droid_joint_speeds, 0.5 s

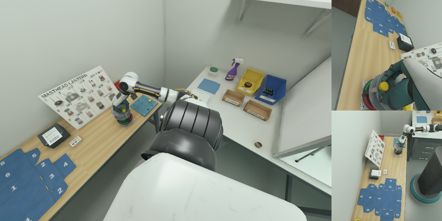R joints 4 49 105 72 -74 -37, 426 -368 972, -1 -1 -100, 67 75 -1, 22, tips 16 28 124, 24 65 125, 5 65 125, -10 42 59, -22 41 53. Torso joints 460. Base. Head -69 54. Camera 17 -74 1553, 22 -55 -81, -93 -37 0

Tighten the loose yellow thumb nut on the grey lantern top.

[0.40, -0.21, -0.39, 0.14, -0.72, -0.90, 0.77, 0.000, 0.000, 0.000, 0.000, 0.002, 0.000, 0.002, 0.000, 0.000, 0.000, -0.002, 0.007, 0.001, -0.003, 0.010, 0.000, 0.000, 0.000, 0.000, 0.00, 0.00]
